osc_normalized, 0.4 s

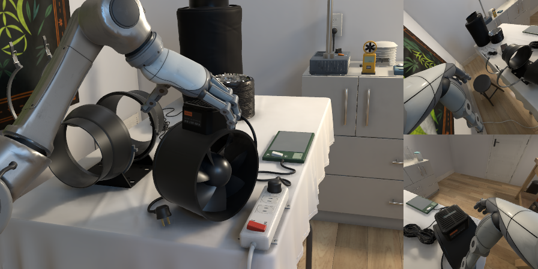R 606 -640 963, 48 19 -86, 14 -98 -14, 104, tips 6 -30 124, 25 131 122, 7 131 123, -11 131 119. L 634 -42 1140, 0 0 -100, -100 0 0, 104, tips 9 10 133, 25 -112 135, 6 -113 135, -11 -113 131. Camera -156 -943 1184, 89 33 -31, 33 -94 -5

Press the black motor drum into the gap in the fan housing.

[0.076, -0.152, 0.093, 0.067, -0.098, 0.419, -1.00, 0.000, 0.000, 0.000, 0.000, 0.000, 0.000, 0.000, 0.000, 0.000, 0.000, 0.000, 0.000, 0.000, 0.000, 0.000, 0.000, 0.000, 0.000, -1.00, 0.000, 0.000, 0.000, 0.000, 0.000, 0.000, 0.000, 0.000, 0.000, 0.000, 0.000, 0.000]
